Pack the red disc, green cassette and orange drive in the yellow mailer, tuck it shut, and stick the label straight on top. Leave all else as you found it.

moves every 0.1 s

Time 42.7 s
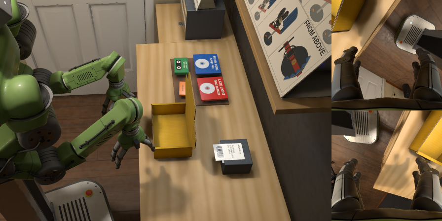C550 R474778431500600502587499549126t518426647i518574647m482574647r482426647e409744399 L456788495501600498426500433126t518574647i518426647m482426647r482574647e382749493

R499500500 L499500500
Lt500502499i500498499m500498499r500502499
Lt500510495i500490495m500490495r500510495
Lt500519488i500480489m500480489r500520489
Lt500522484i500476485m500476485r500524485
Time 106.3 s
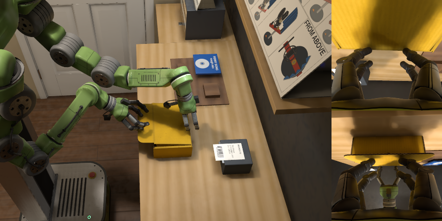C550 R481783476577564504494500600051t518467647i518534646m482533647r482467647e383772423 L531789480523597501495500600069t518543647i518459646m482457647r482543647e446744505

Ri500500501
Li500497501
hold
Ri500499500 Li500496501
hold
R502501501 Lt501499500i500495501
hold
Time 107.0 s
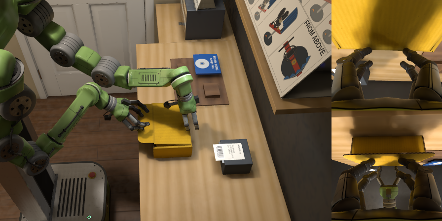C550 R482783476577564504494500600051t518467647i518533647m482533647r482467647e383772423 L531789480523597501495500600069t518543647i518459646m482457647r482543647e446744505

Ri500499500
Lt500499500i500494502
hold
hold
R499506500 Li500493501
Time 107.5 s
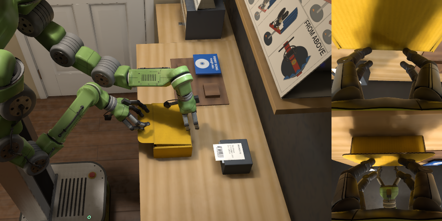C550 R482783476577564504494500600050t518467647i518533647m482533647r482467647e383772423 L531789480523597500495501600069t518543647i518459647m482457647r482543647e446744505

R498514500
R498520500
R498522500i500500499 Li500492501
R499521500500500499500 L500505500
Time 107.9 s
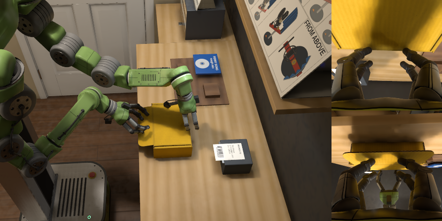C550 R481790476577564504494500600049t518467647i518532646m482533647r482467647e382773421 L531789480523597500495501600069t518543647i518459647m482457647r482543647e446744505

R500521499500500499500 L503504500
R498518499500500499500i500501501 L507504500i500492501
R496513499500500499500 L511504501
R494511499500500498500i500501501 L510509501i500495500
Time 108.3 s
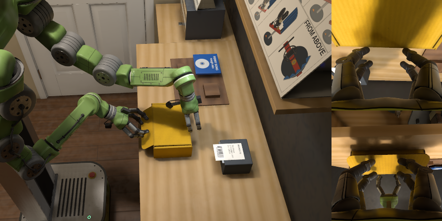C550 R480796476578562504495500600049t518467646i518532646m482533647r482467647e380774419 L534790480522598500495501600075t518542647i518452647m482457647r482543647e448741504

R494511499 L507513501i500501500
R494511499500500499500 L502511501t500501500i500505499
R496509500t501499501i500501501 L498508501i500506499
R497507500499500499500 L498504501
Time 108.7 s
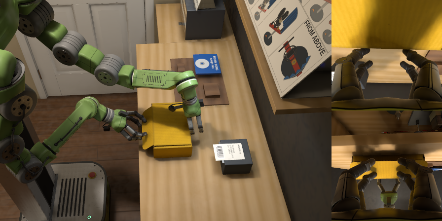C550 R478800476579561505495500600049t518467646i518533646m482533647r482467647e378774417 L536795480522597501495500600072t518543647i518455647m482457647r482543647e449741504

R499504500
R500503500500500500500
R500502500t499501499m500501500
Li500501500
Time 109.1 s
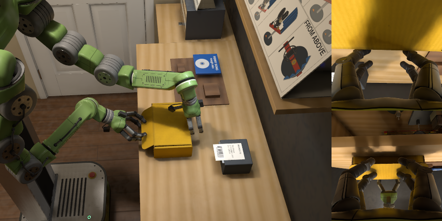C550 R478801476580560504495500600050t518467647i518534647m482533646r482467646e378774416 L536795480523597501495500600071t518543647i518456646m482457647r482543647e449741504

hold
R501500500500500500500 Li500502500
R503497500500500499500 L498500500
R505493501500500498500
R506490501500500497500m500501501r500499501 L497500500t500499500
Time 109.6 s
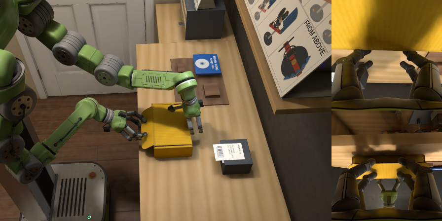C550 R479800476580559504495500600050t518467646i518534647m482533646r482468646e378774416 L536795480523597501495500600070t518543647i518457646m482457647r482543647e449741504

R506486501500500496500 Li500501501
R506483501500500495500
R508482501501500495500t500499501i500499500 L495501500
R509483501501500495500i500499499r500498500 L495501500i500501500
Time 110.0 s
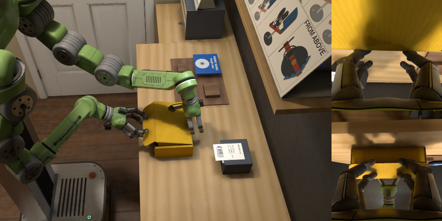C550 R481794476584554505494500600050t518467646i518534647m482533647r482468647e378774416 L536795481523597501494500600070t518543647i518457647m482457647r482543647e449742504

R510483502500500494500
R512483502500500493500
R514484501501500490500m500502501 Lt501499500i500501499
R515486501501500487500r500499501
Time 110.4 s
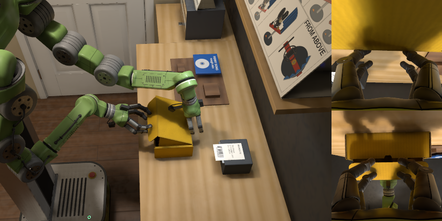C550 R485787476589545505494500600050t519467647i518533646m482532647r482467646e378774417 L536795481523597501494500600070t518543647i518457647m482457647r482543647e448742504

R515490501501501485500 L496497500
R514494501501501484500 L497493500
R509497501500500489500m500502500 L497489500t501500500
R505499501m500502500 L495485499
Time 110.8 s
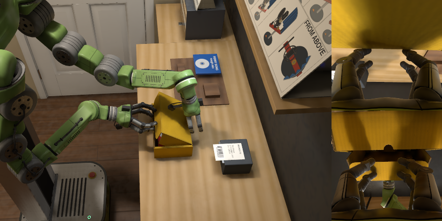C550 R491784476596527505495500600050t518467647i518533646m482533647r482467647e378775417 L535793481523597501495500600069t519542647i518458646m482457647r482543647e448742504

R502500500500500503500t500500499 L490485499
R501500500500500507500 L485487499
R501501500499500508500r500499500 L482489499
R501502501499500508500 L482490499
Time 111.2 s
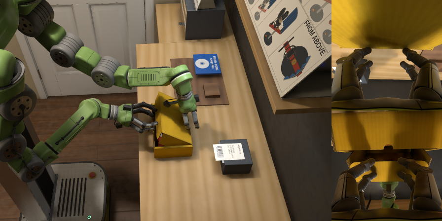C550 R491784476594533505494500600050t518467646i518533646m482533646r482467647e379775419 L530787480523597501495500600069t519543647i518458646m482457647r482543647e445744505

R499506501499500510500 L486496499
R498509500499500512500m500502501 L491503499i500499501
R497512500499500512500 L493507499t500501500
R496513500499500512500 L492509499
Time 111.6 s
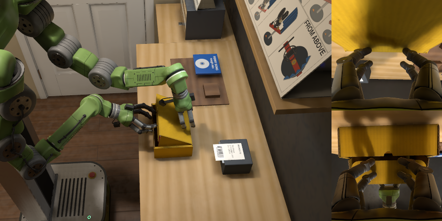C550 R489788476588547505494500600050t518467646i518533646m482533646r482466647e381775421 L527786480524597501494501600069t519543647i518458646m482457647r482543647e442747505

R495514500499500511500 L492510500
R496513500500500508500 L493510500i500498500
R496510500500500505500 L494511500
R495505500500500503500r500500501 L494511499
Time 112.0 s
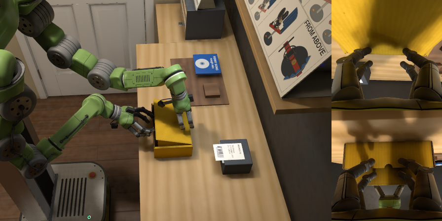C550 R487794476581558505494500600050t518467646i518533646m482533647r482467647e381775421 L526787480524597501494501600069t518543647i518458646m482457647r482543647e441748505

R490499500 L494512500i500498501
R486496500 L494513500i500497501
R487496500m500500501 L494511500
R490497499m500499499r500501499 L496509500
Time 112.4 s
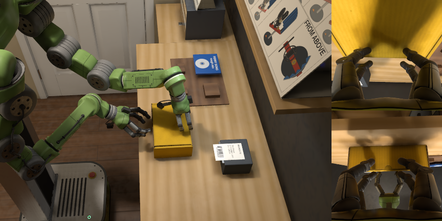C550 R482794476581559505494500600050t518467646i518533646m482535647r482466647e379774419 L525789480523597501494501600070t518543647i518457646m482457647r482543647e440749505

Rm500498499 Lt500499500
hold
hold
R500496497499500500500t500504500i500496500m500495500r500505500 Li500498501
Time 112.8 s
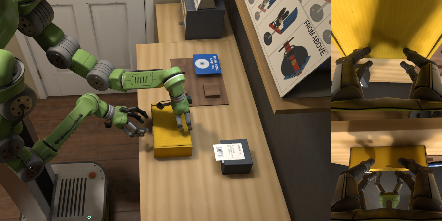C550 R481793476581559505494500600050t518467646i518532646m482533646r482467647e379774418 L524790480523597500494501600071t519543646i518457646m482457647r482543647e440749505

R501490493498499500500t500510500i500490500m500490500r500511500
R504483488494496500500t500511500i500489500m500488500r500512500 L498502500
R507478484489493500500t500505500i500496500m500496500r500503500 L498497500t500497500i500502501m500503500r500497500
R511477482486491499500t500504499i500494499m500494498r500506498 L498489501501502498500t500492500i500508500m500508500r500492500
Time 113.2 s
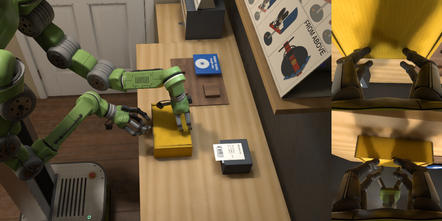C550 R483786470580559504486511598030t518477646i518523646m482523646r482477647e378773419 L524789480522597501495501600068t519541647i518457647m482458647r482541647e440749505

R514479482484489499500t500501500i500499500m500498500r500502500e502493508 L499481502500506496500t500488500i500512500m500512500r500488500e498501500
R517481482483489499500t500504501i500496501m500496501r500503501e502496505 L499482505499513495500t500488500i500512500m500512500r500488500e496503506
R519484483482489499500t500502500i500496500m500497500r500503500 L499488508498519495500t500488500i500512500m500512500r500488500
R521488484482489500500t500501500i500499500m500499500r500501500 L499492509498523494500t500488500i500513500m500512500r500488500
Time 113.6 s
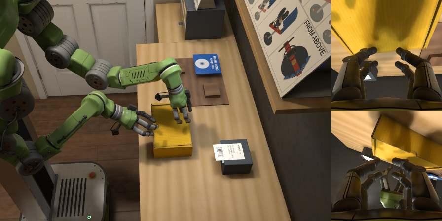C550 R491779462580560503470535589023t518480646i518519646m482519646r482481646e380771423 L524783482529595493517502599038t519526647i518472647m482473647r482527647e438751508

R523490484483489500500t500503499i500497499m500496499r500504499 L500492510498525493500t500489500i500513500m500512500r500488500
R525493483483489499500t500501500i500500501m500500501r500500501 L501493509497525494500t500496499i500507498m500507498r500493498
R525495483482489499500r500499500 L500493509497525494500t500499500i500502500m500502500r500499500
R525498484482489499500 L500492510497524493500t500499500i500502500m500502500r500499500
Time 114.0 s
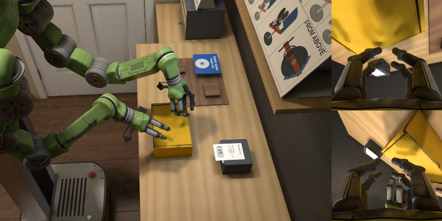C550 R503776454580560501457556570022t518481646i518519647m482519647r482481646e386770427 L525780485533592478552502585022t519519646i518481646m482481646r482519646e436754514

R526499485483488499500m500501500r500499500 L500494512498523494500t500494498i500508498m500507498r500493498
R526501485483488499500 L500495518498517495500t500499500i500502500m500501500r500499500
R525503485483489499500 L499497526499511497500t500498500i500503499m500503500r500498500
R525505485483489499500 L499498532t500496499i500507498m500507498r500494498
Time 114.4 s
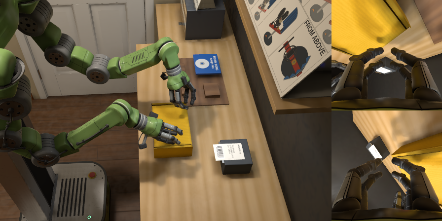C550 R514777448580560500447572545022t518481646i518519647m482519647r482481647e394770430 L525778494532589468570500571014t519516646i518486646m482485646r482516646e435755520

R526505486483489499500 L499499534t500501501i500498501m500499501r500501501
R526505487483489499500 L499499528500500500500
R526506487483489499500 L499499519
R528507489484489499500 L499500510
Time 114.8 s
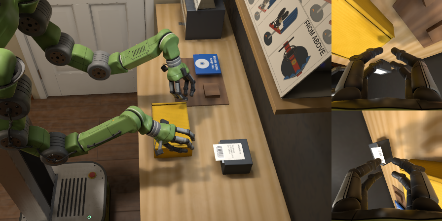C550 R526780442581559498442580516022t518481646i518519647m482519647r482481647e403769431 L525778505532589468570500571017t519517647i518484647m482484647r482516646e435755526

R530508491486491499500 L499500503500500500500
R532511495490494500500
R532513501495497500500
R525510504
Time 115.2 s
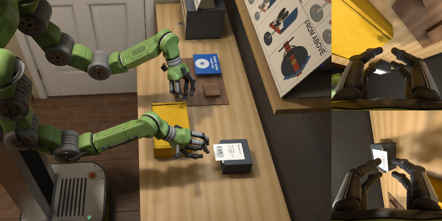C550 R541785440581559498441581502022t518481646i518519647m482519647r482481647e414767432 L525778505532589468570500571018t519517647i518483647m482484647r482517647e435755526

R514507505
R505503504
hold
hold
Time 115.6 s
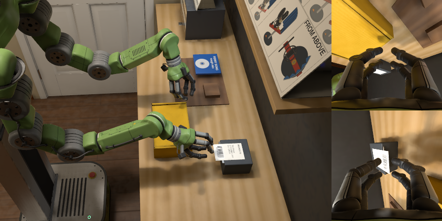C550 R543786441581559498441581502022t518481646i518519647m482519647r482481647e418766432 L525778505532589468570500571018t519517647i518483647m482484647r482517647e435755526

hold
R499500500
hold
hold
R498499500
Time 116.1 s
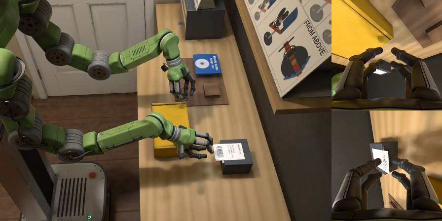C550 R543787441581559498441581502022t518481646i518519647m482519647r482481647e418766432 L525778505532589468570500571018t519517647i518483647m482484647r482517647e435755526

hold
hold
hold
R502503501500499498500
R505507503500499496500
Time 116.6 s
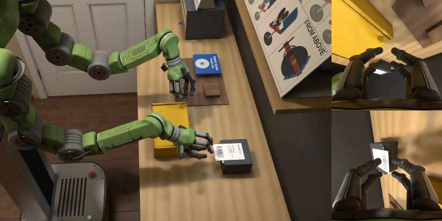C550 R544787441581558498442581502022t518481646i518519647m482519647r482481647e417767432 L525778505532589468570500571018t519517647i518483647m482484647r482517647e435755526

R508511505500500494500
R511513506500500493500
R514511505500500494500 L499499500
R515508503
